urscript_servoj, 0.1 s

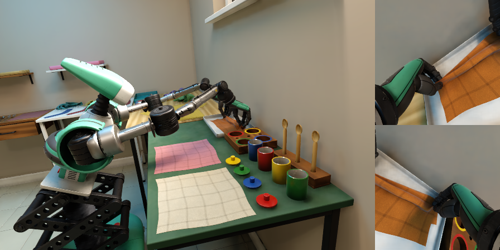R joints 127 2 -85 38 68 -71 40, 812 -26 818, 0 1 -100, 100 -4 0, 0, tips 14 44 124, 22 54 126, 4 55 125, -13 52 121, -28 54 109. L joints 118 26 -70 57 63 -73 27, 809 174 809, 0 0 -100, -100 5 0, 3, tips 15 -38 124, 21 -55 125, 4 -57 125, -12 -54 122, -28 -56 110. Torso joints 31. Base. Camera 376 -1005 1189, 16 94 -31, 97 -20 -11
servoj([2.2095, 0.0405, -1.4861, 0.6615, 1.1942, -1.2423, 0.7052]) # right
rq_move(255) # right
set_thumb([0.014, 0.044, 0.124]) # right
set_index([0.022, 0.054, 0.126]) # right
set_middle([0.004, 0.055, 0.125]) # right
set_ring([-0.013, 0.052, 0.121]) # right
set_little([-0.028, 0.054, 0.109]) # right
servoj([2.0571, 0.4512, -1.2298, 0.9918, 1.0921, -1.2762, 0.4691]) # left
rq_move(248) # left
set_thumb([0.015, -0.038, 0.124]) # left
set_index([0.021, -0.055, 0.125]) # left
set_middle([0.004, -0.057, 0.125]) # left
set_ring([-0.012, -0.054, 0.122]) # left
set_little([-0.028, -0.056, 0.110]) # left
set_torso([0.031])
set_base([0.000, 0.000, 0.0000])

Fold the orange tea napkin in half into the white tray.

servoj([2.2126, 0.0552, -1.4842, 0.6932, 1.1928, -1.2544, 0.7199]) # right
rq_move(226) # right
set_thumb([0.015, 0.030, 0.124]) # right
set_index([0.021, 0.063, 0.125]) # right
set_middle([0.005, 0.062, 0.125]) # right
set_ring([-0.013, 0.060, 0.121]) # right
set_little([-0.028, 0.061, 0.109]) # right
servoj([2.0574, 0.4612, -1.2264, 1.0107, 1.0931, -1.2865, 0.4753]) # left
rq_move(206) # left
set_thumb([0.015, -0.028, 0.125]) # left
set_index([0.021, -0.066, 0.126]) # left
set_middle([0.004, -0.065, 0.126]) # left
set_ring([-0.012, -0.063, 0.121]) # left
set_little([-0.028, -0.066, 0.109]) # left
